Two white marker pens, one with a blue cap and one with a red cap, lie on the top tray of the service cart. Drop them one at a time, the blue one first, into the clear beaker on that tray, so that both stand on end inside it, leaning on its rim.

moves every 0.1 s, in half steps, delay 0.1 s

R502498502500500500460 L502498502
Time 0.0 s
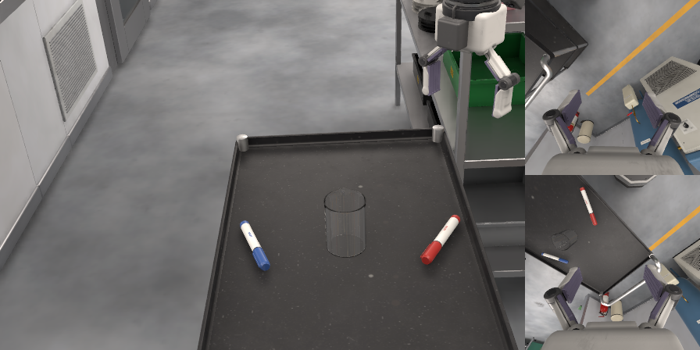C531 R558609463500600500566500425096e616531513 L618610351500600500566500425096e678553403

R496502504500498500460
R486508508502494500460
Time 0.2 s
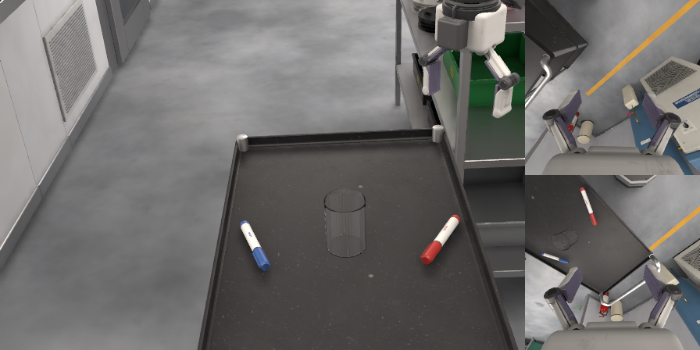C531 R558609463500600500566500425084e615531514 L618609351500600500566500425096e678553403

R468522515506486502460
R445536523508478502472
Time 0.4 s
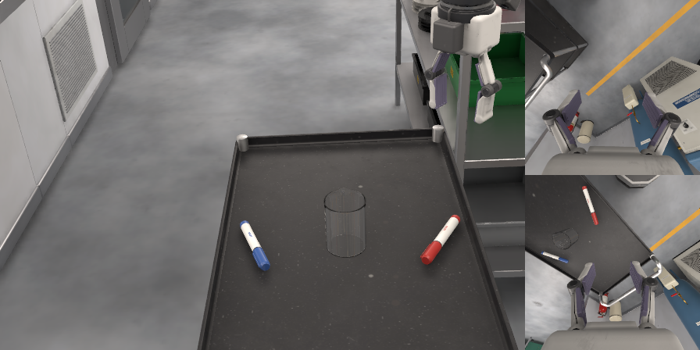C531 R555611465500600502570502428044e612533513 L619609351500600500566500425096e678553403

R429550530510472502500
R421556534512468502500
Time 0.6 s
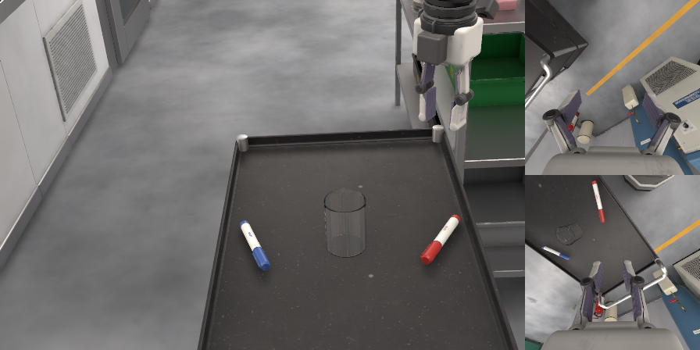C531 R548616467499600505576504435032e606536513 L618610351500600500566500425096e678553403

R417560534512468504500
R417562534512468504500
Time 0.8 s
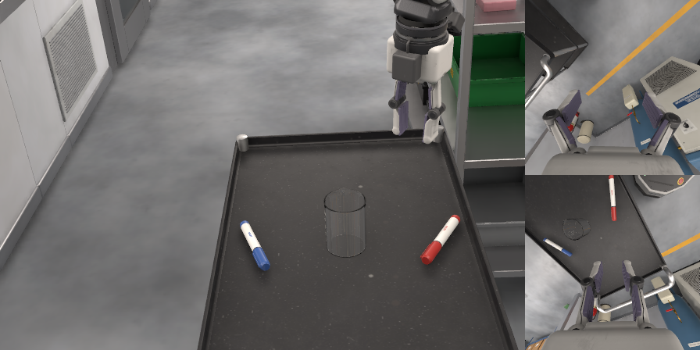C531 R539623471498600509583507445032e598541513 L618610351500600500566500425096e678553403

R419562534512468504500
R419564534512468504500
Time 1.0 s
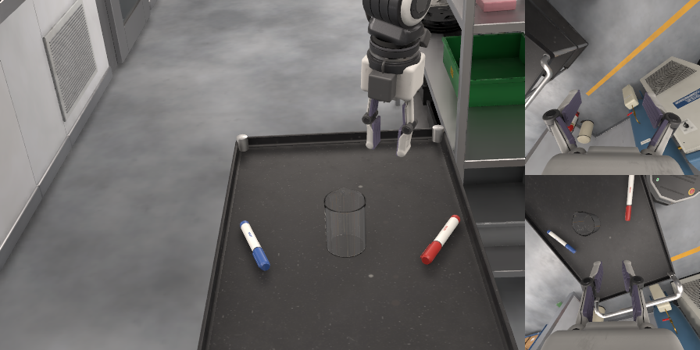C531 R531629474496599513589509455032e592547513 L618609351500600500566500425096e678553403

R419566532512468504500 L504500502
R419568532512468504500
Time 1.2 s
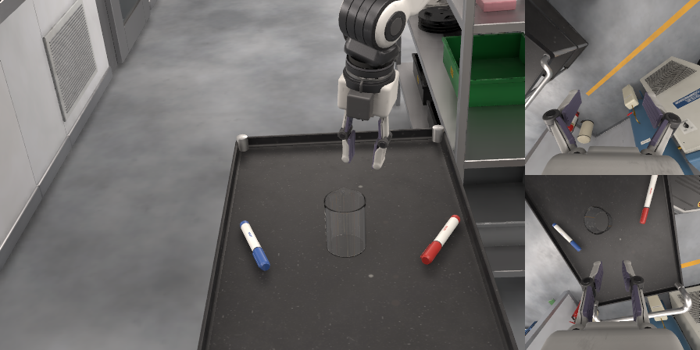C531 R522636478494599516593511466032e585554512 L618610351500600500566500425096e678553403

R423566532512468506500
R425568532512468506500 L504498502
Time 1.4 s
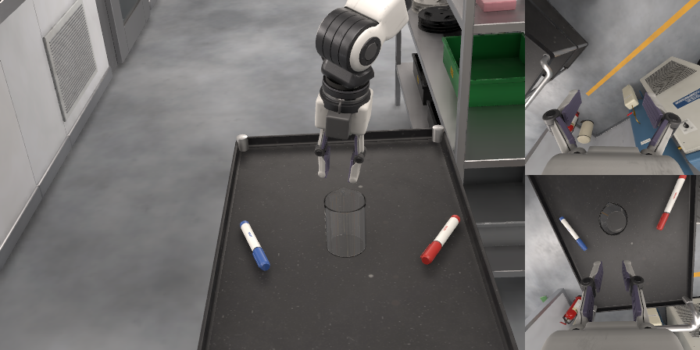C531 R514643481491598519596513477032e580561512 L618610351500600500566500425096e678553403

R427570530514466504500
R427572528514464504500
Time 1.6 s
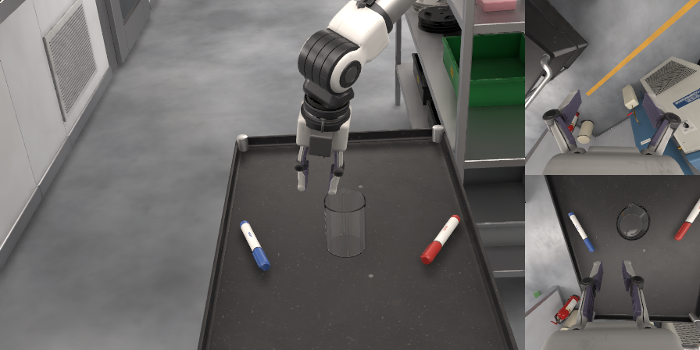C531 R506651484488597523598515489032e575569511 L618609351500600500566500425096e678553403

R431570527512464506500
R437568527512464506500
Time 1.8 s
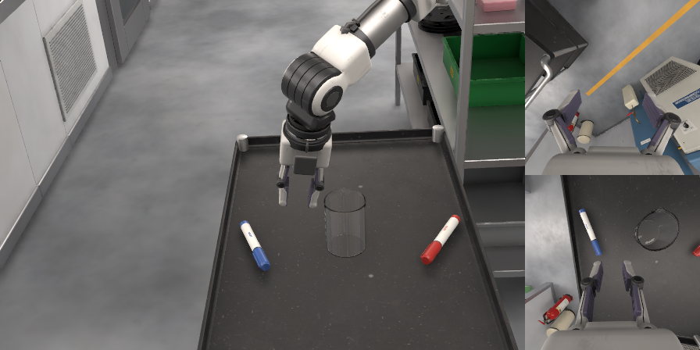C531 R498658487484596525599516502032e571577510 L618610351500600500566500425096e678553403

R449560523512466504500
R464550517510472504500
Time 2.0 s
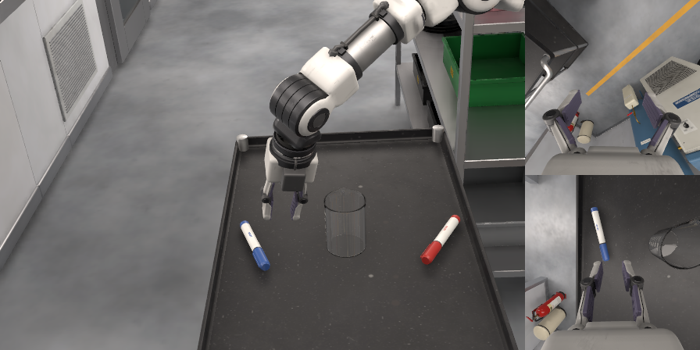C531 R492665489480594527598516515032e569584509 L618610351500600500566500425096e678553403

R476534509508478504500
R486520506506486504500
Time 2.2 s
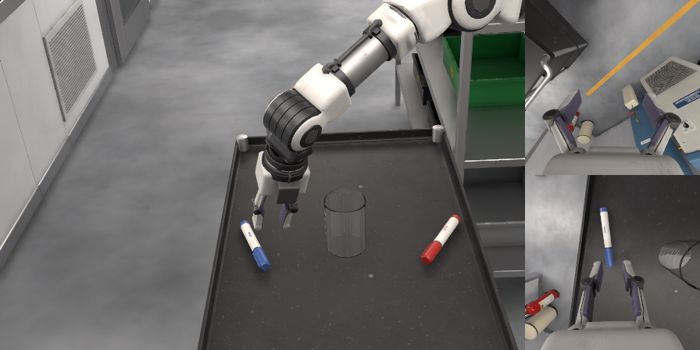C531 R489669490477593528596517523032e567589509 L618610351500600500566500425096e678553403

R494508502504492502500
hold
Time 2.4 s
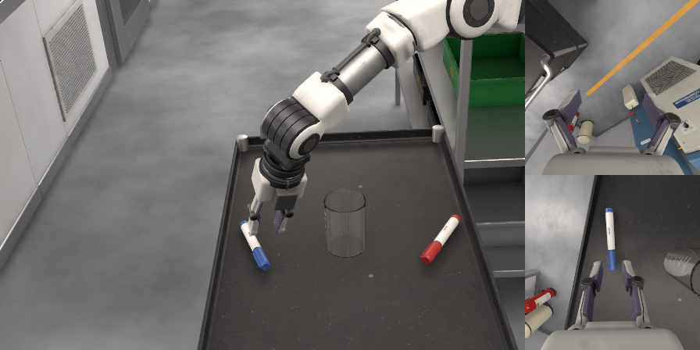C531 R488671491476593529595517526032e567590509 L618610351500600500566500425096e678553403

R504498500
hold
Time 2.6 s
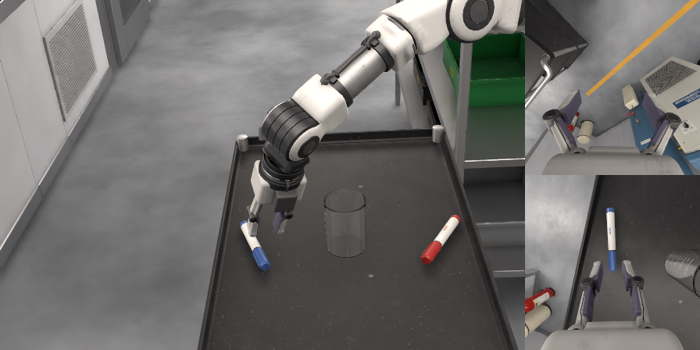C531 R488671491476593529595517527032e567591509 L618610351500600500566500425096e678553403

hold
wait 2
R506496502
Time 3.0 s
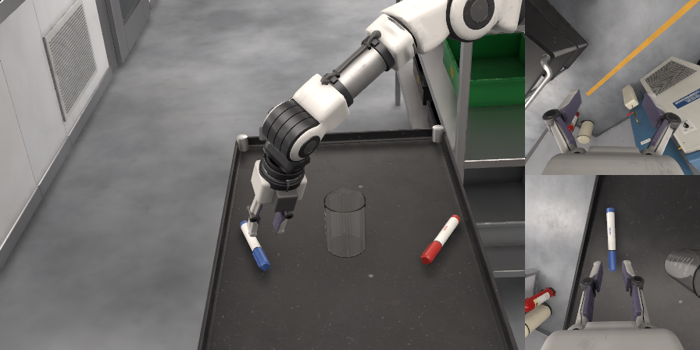C531 R488671491476593529595517527032e567590509 L618610351500600500566500425096e678553403

R508494502
hold
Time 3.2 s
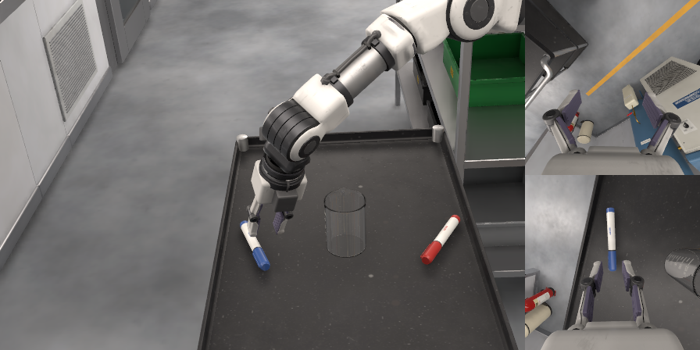C531 R488671491475593529595517527032e567590509 L618610351500600500566500425096e678553403

hold
hold
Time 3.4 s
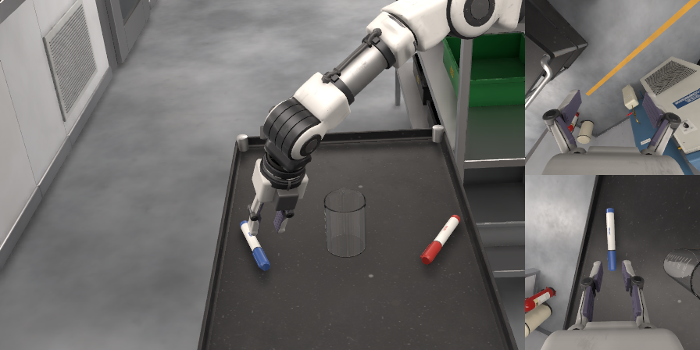C531 R488670491475593529595517527032e567589509 L618610351500600500566500425096e678553403

R502508498
R500522494
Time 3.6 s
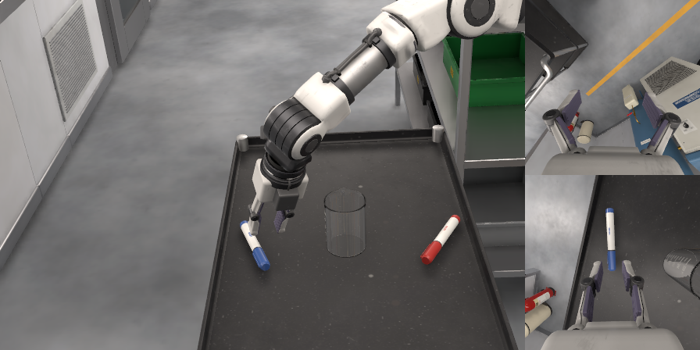C531 R488670491475593529595517527032e567590509 L618610351500600500566500425096e678553403

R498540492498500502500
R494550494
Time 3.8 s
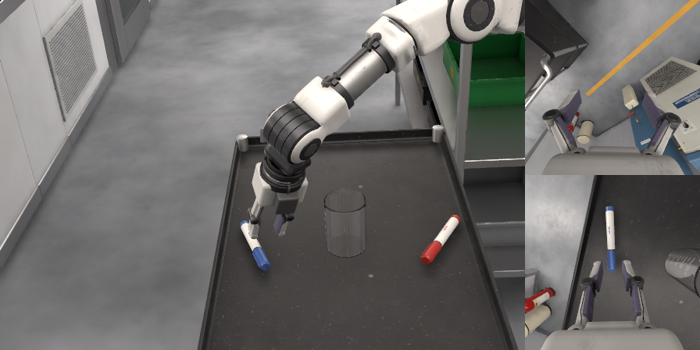C531 R488674490476593529595517527032e567594507 L618609351500600500566500425096e678553403

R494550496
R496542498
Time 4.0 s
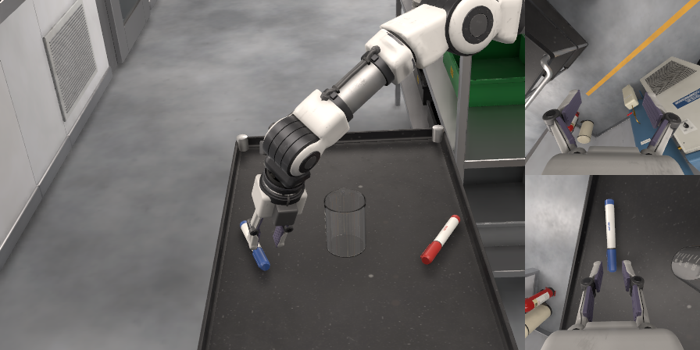C531 R487679489475593528595517526032e566600506 L618610351500600500566500425096e678553403

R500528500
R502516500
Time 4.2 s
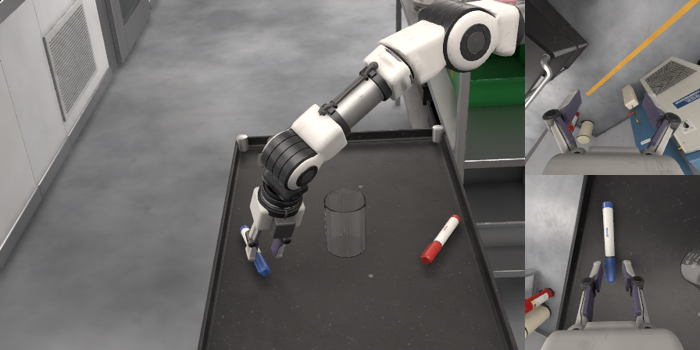C531 R486684489475593528595518527033e566603506 L618610351500600500566500425096e678553403

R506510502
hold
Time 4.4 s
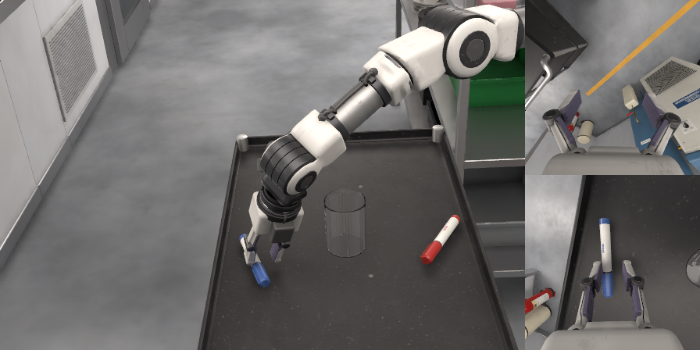C531 R485684489474593528595519526033e566604506 L618609351500600500566500425096e678553403

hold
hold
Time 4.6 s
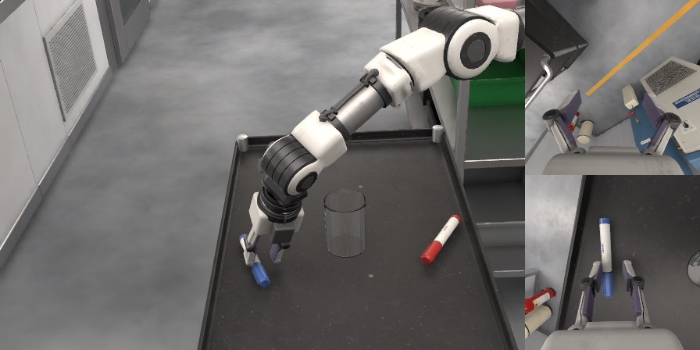C531 R485684489474592528595519526033e566604506 L618609351500600500566500425096e678553403

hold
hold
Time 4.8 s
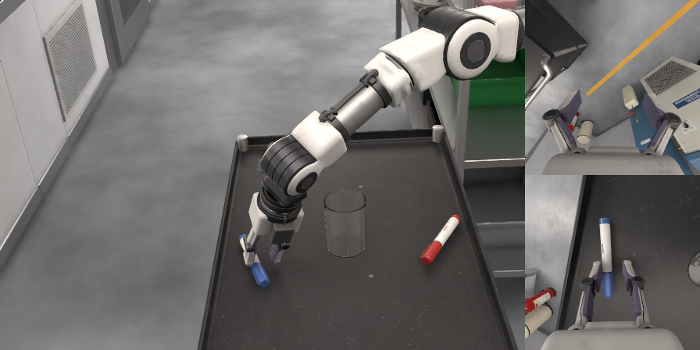C531 R485684488473592528595519526033e566604506 L618610351500600500566500425096e678553403

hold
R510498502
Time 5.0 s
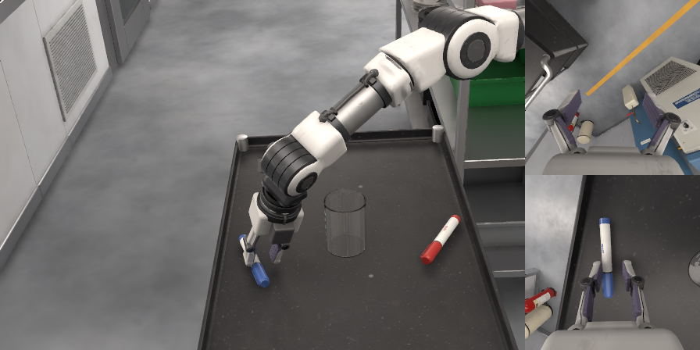C531 R485684488473592528595519526033e566604506 L618610351500600500566500425096e678553403

R510484502
R510460500
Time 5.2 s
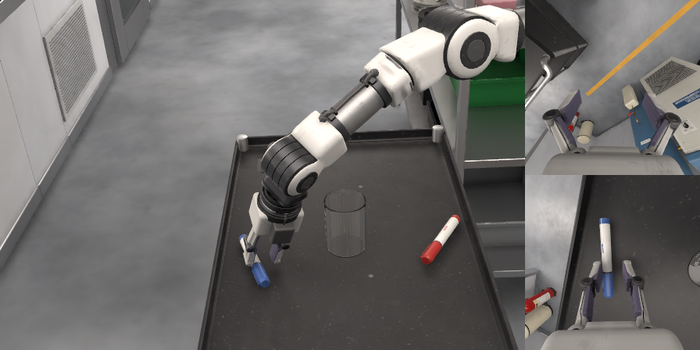C531 R486684488474593528595519526032e566603506 L618610351500600500566500425096e678553403

R508438498
R508428492492498496500
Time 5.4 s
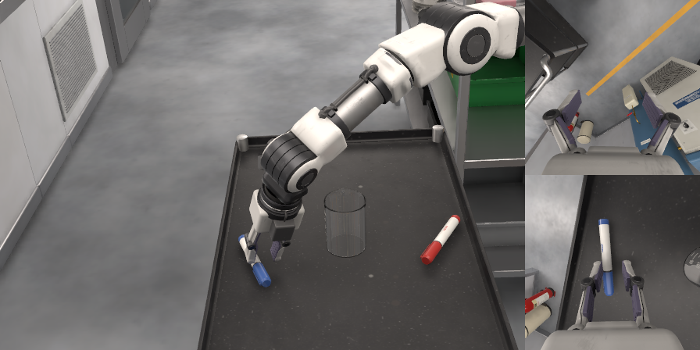C531 R486680488474593528595518527032e566598506 L618610351500600500566500425096e678553403

R508434488486496494500
R506464486482496492500
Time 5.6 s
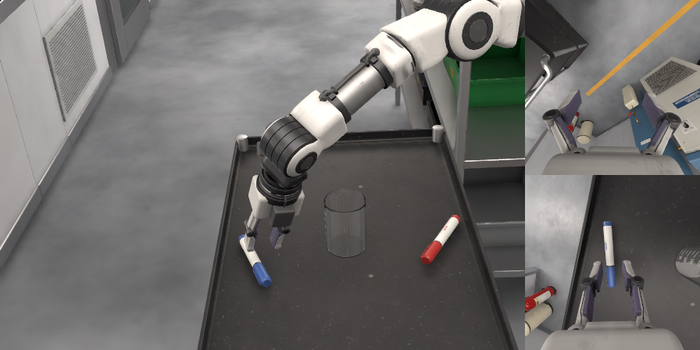C531 R486672487476594524595518527032e567593508 L618609351500600500566500425096e678553403

R506496488482498492500
R504514492486498494500
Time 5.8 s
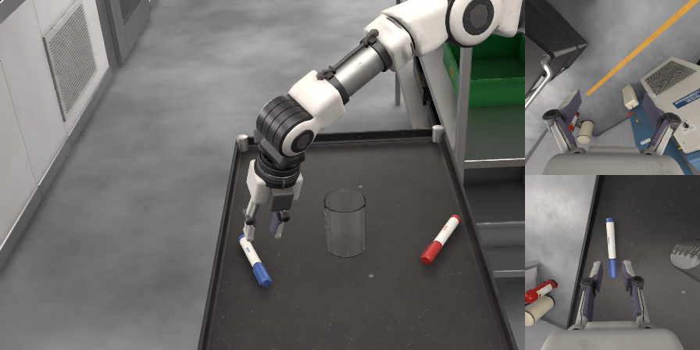C531 R487670485478596518595516527032e566593509 L619609351500600500566500425096e678553403

R504510496492498498500
R506504500
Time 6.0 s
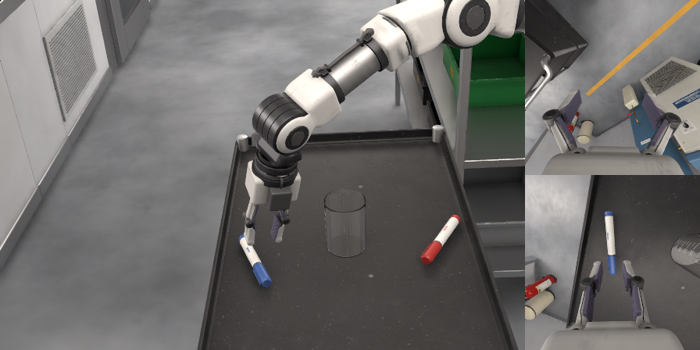C531 R486672485480597514595516527032e566594510 L618610351500600500566500425096e678553403

R506498502
hold
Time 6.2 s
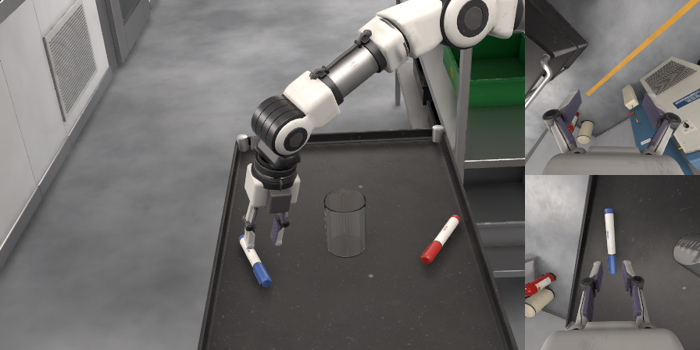C531 R487672485480597513595516527032e566593510 L618610351500600500566500425096e678553403

hold
hold
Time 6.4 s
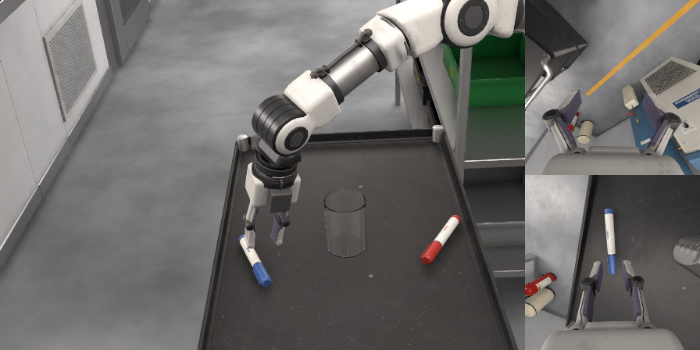C531 R487672485480597513595516527032e566593510 L618609351500600500566500425096e678553403

hold
R506502490
R508512480498498502500
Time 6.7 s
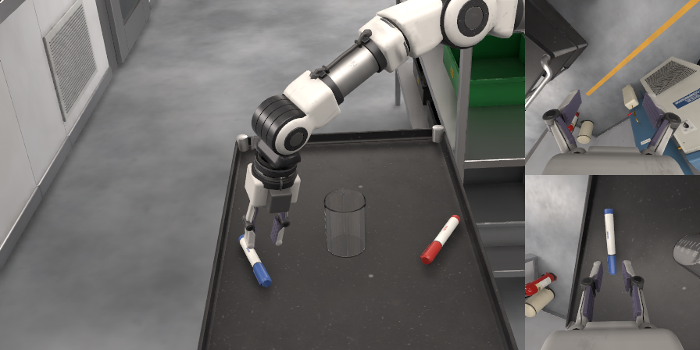C531 R487672485480597513595516527032e566594509 L618610351500600500566500425096e678553403

R505530476
R502546478498498502500
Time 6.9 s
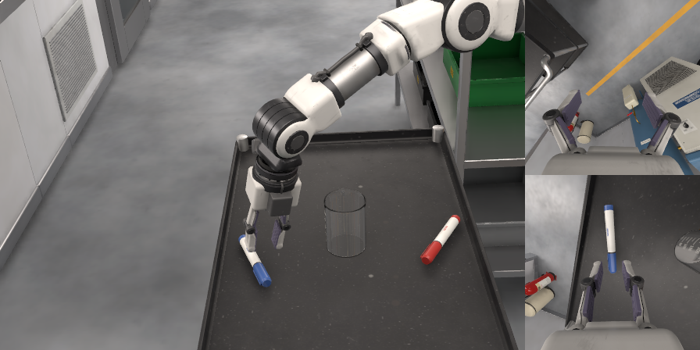C531 R487674482479597512595517528032e566597508 L618609351500600500566500425096e678553403

R500550484
R498542492
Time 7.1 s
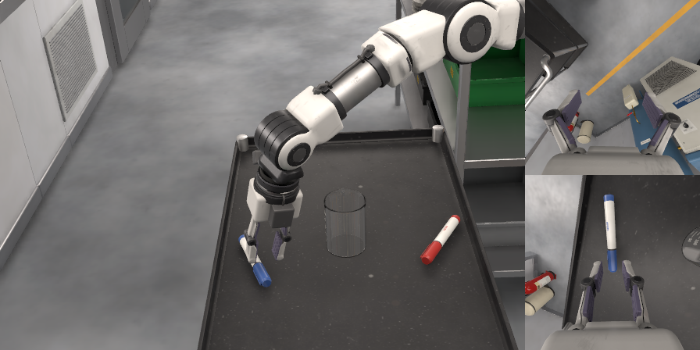C531 R487680480479597512594517528032e566602506 L618610351500600500566500425096e678553403

R500528500
R502516502
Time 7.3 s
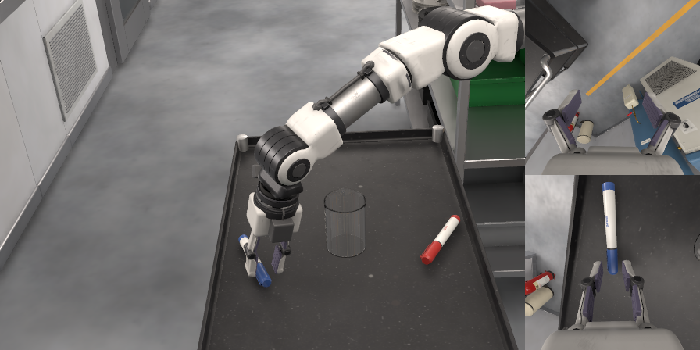C531 R486684479479597512594517528032e566607505 L618610351500600500566500425096e678553403

hold
hold
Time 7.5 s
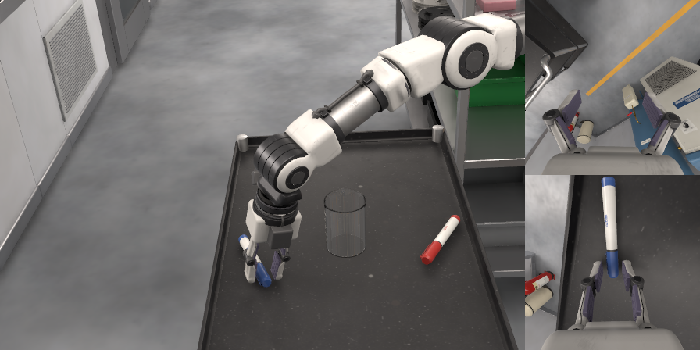C531 R485685479479597511594517528032e566609505 L618609351500600500566500425096e678553403

hold
hold
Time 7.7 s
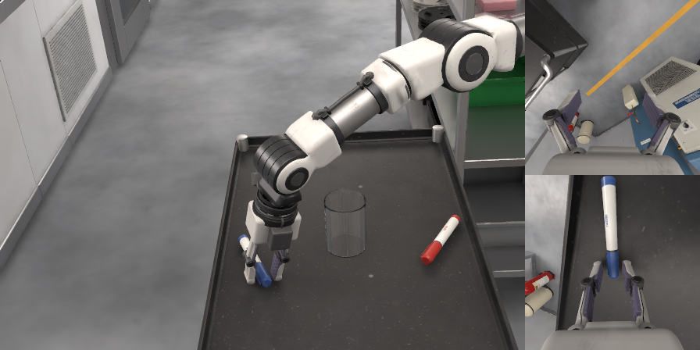C531 R485685479479597511594517528032e566609505 L618610351500600500566500425096e678553403

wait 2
R508496504
hold
